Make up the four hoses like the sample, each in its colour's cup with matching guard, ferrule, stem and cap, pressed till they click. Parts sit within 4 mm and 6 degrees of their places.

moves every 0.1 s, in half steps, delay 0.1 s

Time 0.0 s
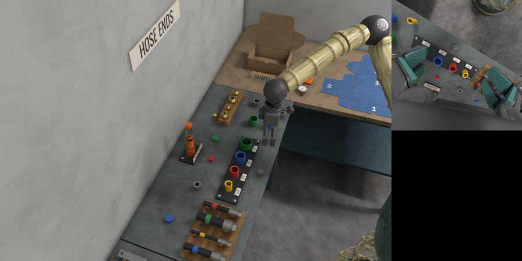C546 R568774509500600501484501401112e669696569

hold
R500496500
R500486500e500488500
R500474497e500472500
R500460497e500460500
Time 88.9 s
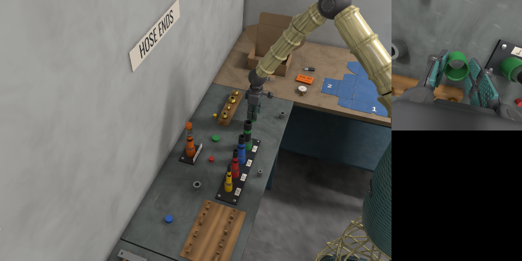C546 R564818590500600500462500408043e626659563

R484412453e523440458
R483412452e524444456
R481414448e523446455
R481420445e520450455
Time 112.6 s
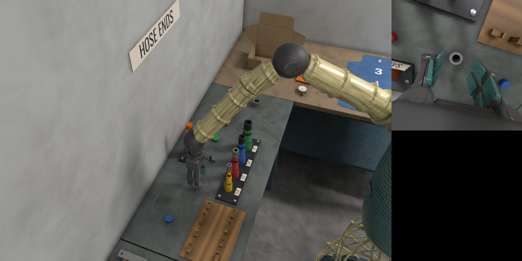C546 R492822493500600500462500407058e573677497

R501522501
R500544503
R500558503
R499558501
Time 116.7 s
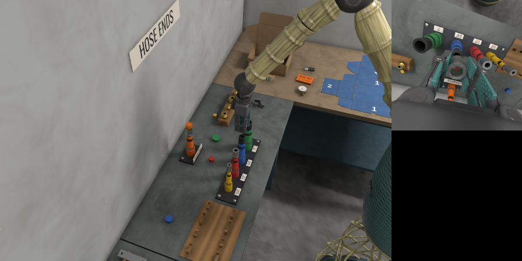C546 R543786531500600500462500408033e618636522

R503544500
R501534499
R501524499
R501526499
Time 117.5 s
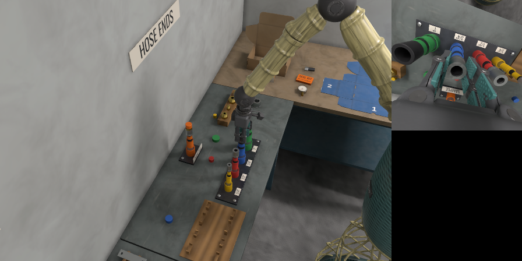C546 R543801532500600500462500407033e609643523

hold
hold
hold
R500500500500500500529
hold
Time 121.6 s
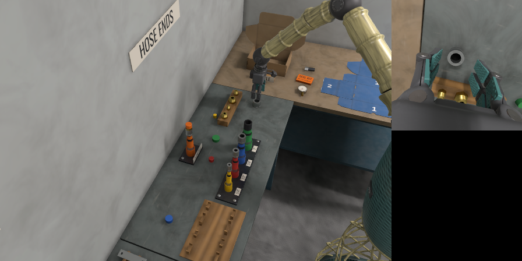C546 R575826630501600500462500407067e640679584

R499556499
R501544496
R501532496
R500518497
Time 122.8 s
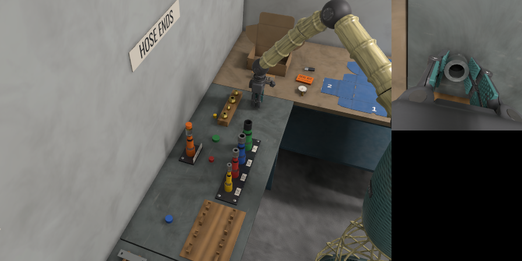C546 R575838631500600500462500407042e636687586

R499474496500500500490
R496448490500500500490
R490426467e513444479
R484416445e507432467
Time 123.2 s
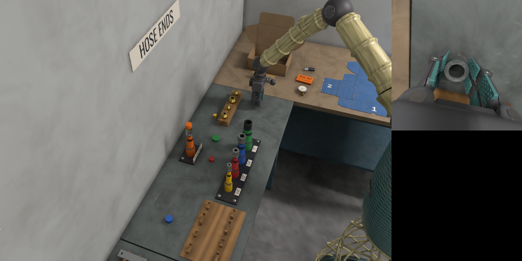C546 R574831629500600500462500407042e638680584

R479414431e500428458
R479418425e500430455
R477422424e500436455
R477422427e501438453
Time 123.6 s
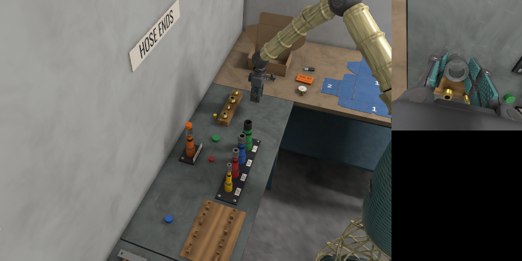C546 R570813615500600500462500407042e638663573

R479426428e501440450
R479430425e503442449
R477434418e500446449
R474436412e497448446
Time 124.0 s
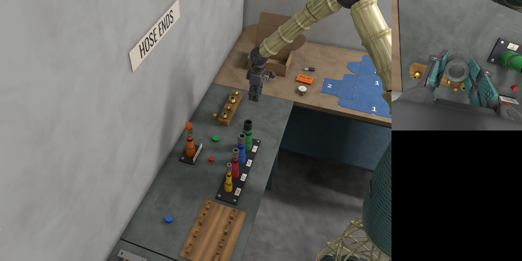C546 R565796597500600500462500408042e638650562

R473442408e493452445
R473448408e491458443
R471456407e489462443
R471464404e486468443
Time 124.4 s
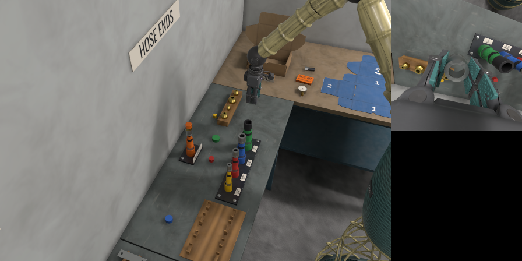C546 R559786579500600501462500408042e636640549

R471472398e480472443
R474480401
R477488421
R484494445
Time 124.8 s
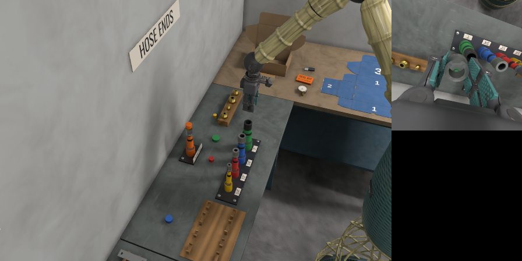C546 R553781558500600501462501408042e631635537

R491498475
R497500492
hold
hold
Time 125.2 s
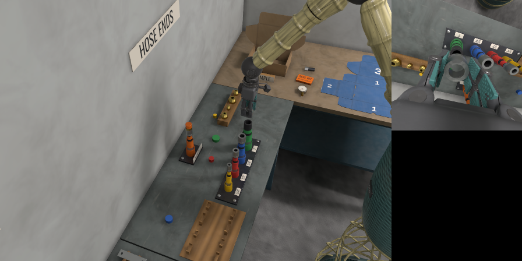C546 R552781553500600500462500408042e630634535

R503520500
R506540500
R506550500
R504548499
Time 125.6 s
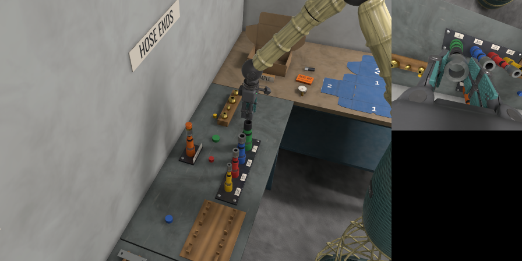C546 R552786553500600500462500408042e626637536

R504538499
R501526499
R501528499
R501532499
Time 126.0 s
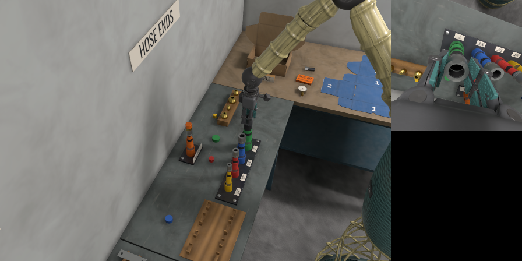C546 R553795553500600500462500408042e621641537

R500532500
R500526500
R501512499
R501502499
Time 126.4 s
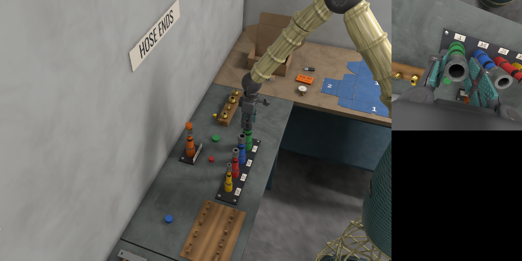C546 R553801553500600500462500408042e618644538

hold
hold
R500500500500500500518
hold
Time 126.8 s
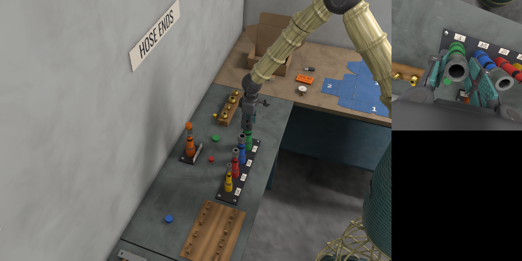C546 R553801553500600500462500408042e618644538

hold
hold
R501486499
R500464497
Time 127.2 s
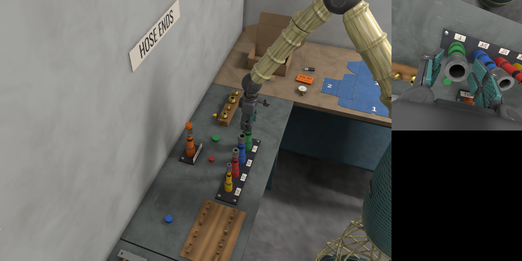C546 R553800554500600500462500408060e619644538

R496450513500500500471e533480507
R487448541e535490524
R479470569e523510537
R472498588e506532548
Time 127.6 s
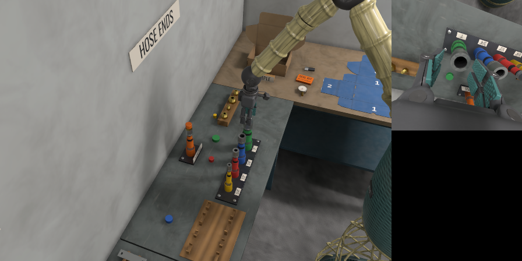C546 R551791559500600500462500408060e625642542

R471520595
R471528595
R472532593
R472538591
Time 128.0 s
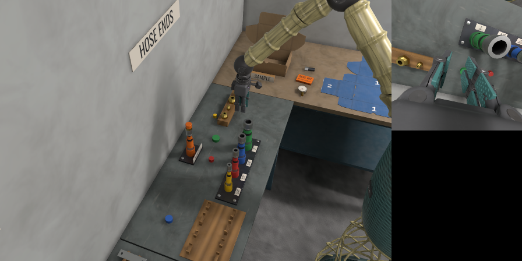C546 R545795580500600499462499408031e623653554

R473544589
R473548589
R473550586
R475550582
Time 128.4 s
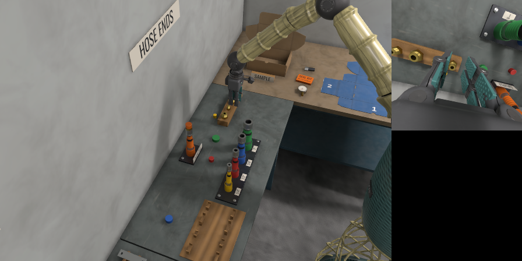C546 R539805600501600499462500407031e618668564

R478546571
R483536554
R490520533e493532516
R496506510e500514508
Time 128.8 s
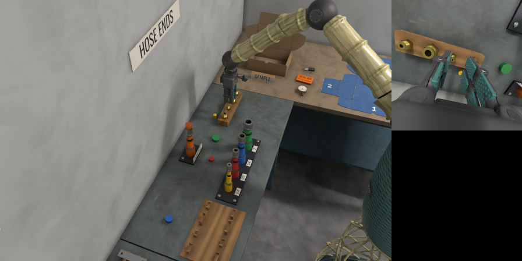C546 R535814614501600499462499407031e615680570

Re504502504
hold
hold
R500520500
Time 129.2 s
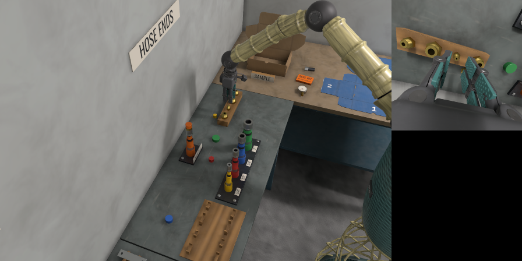C546 R535814615500600500462500407031e616680571

R500538500
R499548499
R499548499
R499540499
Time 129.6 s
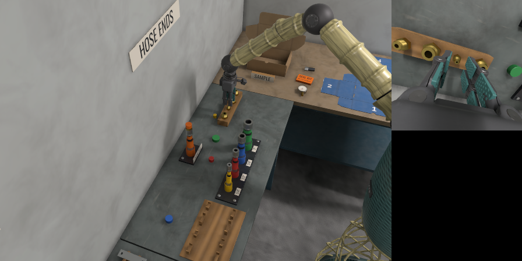C546 R534822615500600500462500407031e612686572

R500528497
R500516497
R501508499
hold
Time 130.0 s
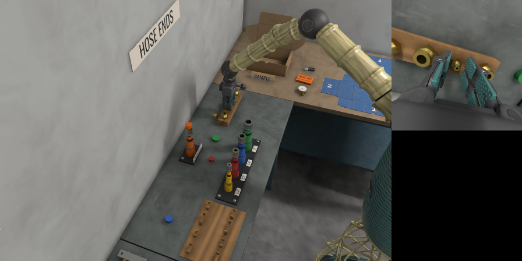C546 R534828615500600500462500407031e611689572

hold
R501498499500502500469
hold
hold
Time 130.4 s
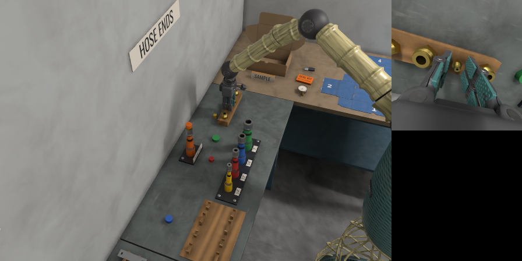C546 R534828615500600500461500408019e611689572

hold
R499494499
R499476499
R500452497
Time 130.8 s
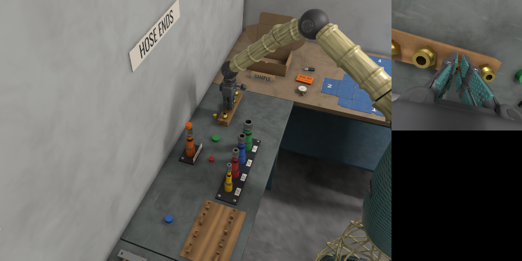C546 R534827615500600500461500408009e612688572

R501434496
R499426490
R496430465
R494438438
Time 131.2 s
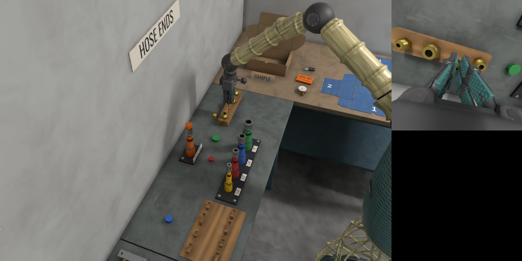C546 R534814613500600500461500408009e615677569

R493444417501498499500e503438458
R493450405
R493452402
R494454404
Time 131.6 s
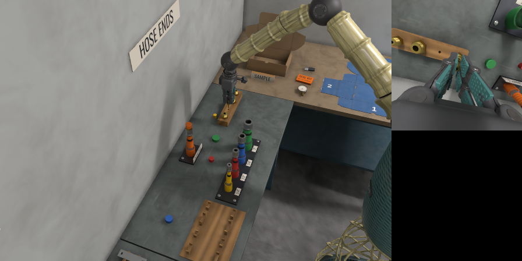C546 R533802595500600501462501408009e615664558

R491454404
R491452404
R493454402
R493456402e503458452
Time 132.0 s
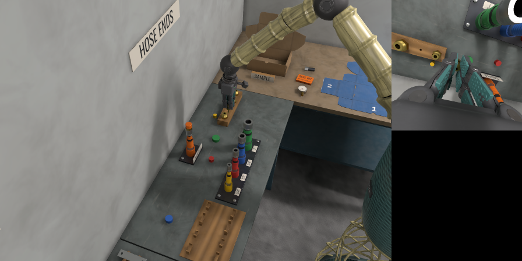C546 R531793575500600501462501408009e615652545

R493460402
R493464402
R491466398
R493470397
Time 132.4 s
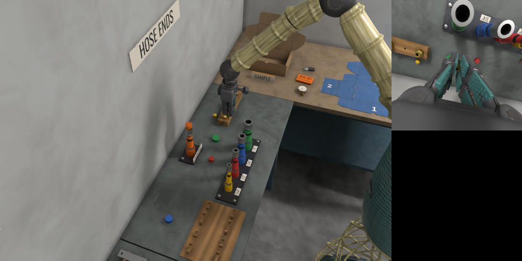C546 R529784553500600501462501408009e614644533

R491472395
R494478398
R493480397
R493484397
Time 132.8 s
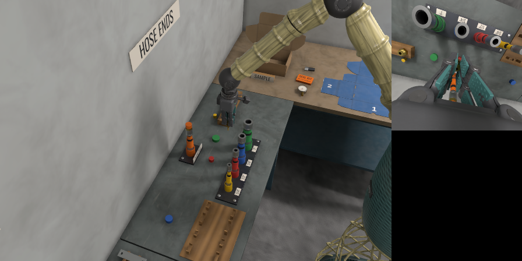C546 R528779531500600501462501408009e613637518

R491486393e491486446
R493490397
R491494398
R493498400
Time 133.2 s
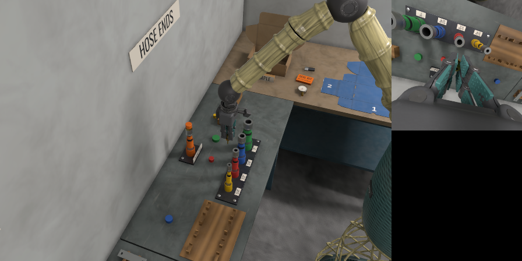C546 R526777508500600501462501408009e610635505

R496498417
R497498443
R499500473
hold
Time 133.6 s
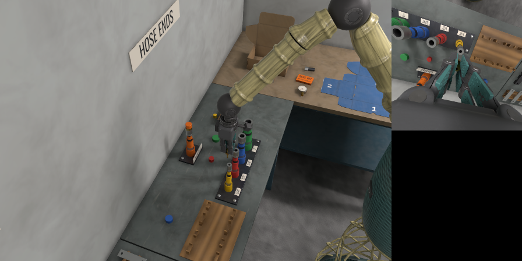C546 R525776492500600501462501408009e609634496

hold
hold
R507514496
R513530493
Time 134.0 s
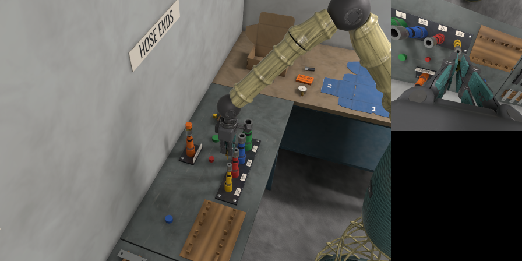C546 R525777492500600500462500408009e608634496

R510536493
R504530496
R503528497
R503524500
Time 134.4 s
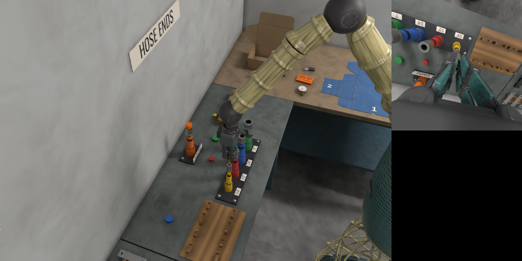C546 R527785491500600500462500408009e605637495

R501528501
R500532500
R501530499
R501522499
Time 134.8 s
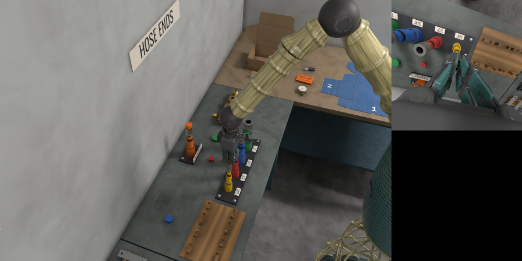C546 R527791491500600500462500408009e601640495

R500518500
R501520499
R500522500
hold
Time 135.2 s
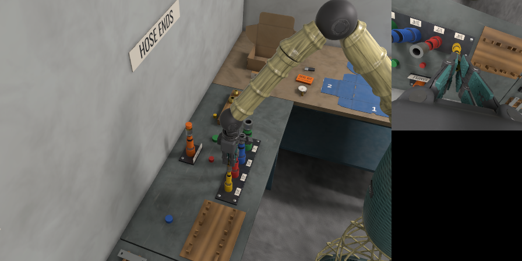C546 R527792491499600501462500408009e600641495

hold
R503522500499500499500
hold
R501520499
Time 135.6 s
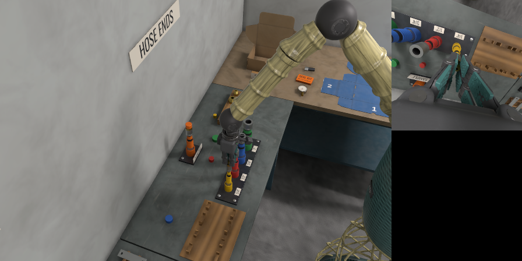C546 R527792491499600500462500408008e600641495

R501512499
R501504499
R500502500
R501500499499500499529
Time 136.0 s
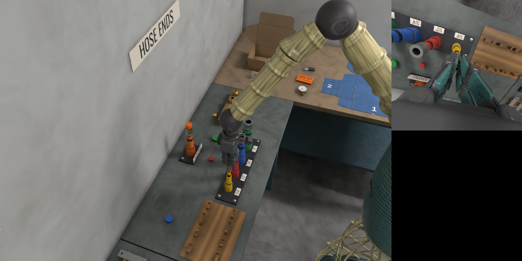C546 R527792491499600500462500408008e601641495

hold
hold
R500500500
R500496500
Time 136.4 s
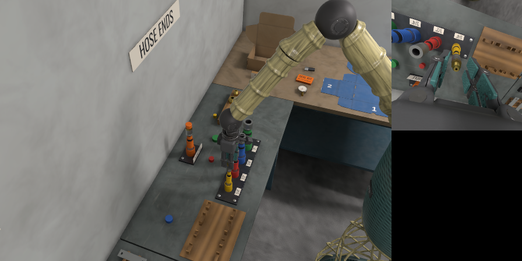C546 R527792491500600500462500408038e601641496

R500474503
R500452508
R506454542
R511472579e530488555
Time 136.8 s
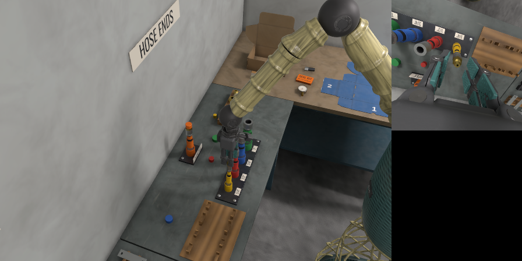C546 R527785493500600500462500408038e606637498

R512490602e524498569
R512498610e520504571
R513502606e520508568
R514502605e519510566
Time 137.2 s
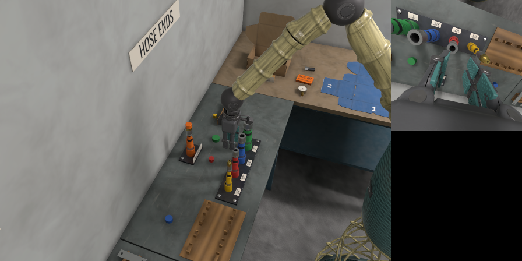C546 R530783515500600499462499408038e611637514

R514504607e519512564
R513508609e517514562
R513512606e516520561
R513512606e516522561
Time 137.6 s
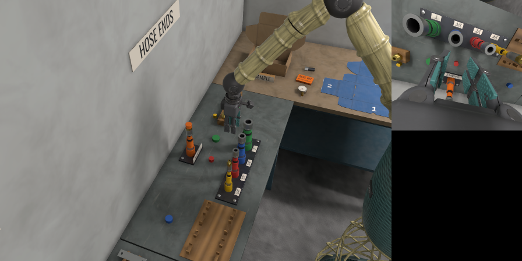C546 R533785538500600499462499408038e615641529

R513516606e514524562
R513518606e513526561
R514522605e513530558
R513524603e513534558
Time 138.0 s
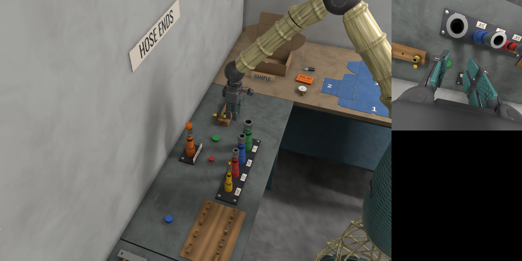C546 R536788561500600499462499408038e618647543

R513524603e511536557
R513526600e511538557
R513530600e510542555
R513532600e509546554
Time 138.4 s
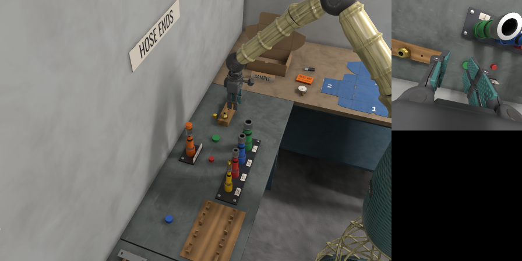C546 R539794584501600499462499408038e621656556

R514534602e509548554
R513534600e510550552
R514534602e509554551
R513534600e510554547
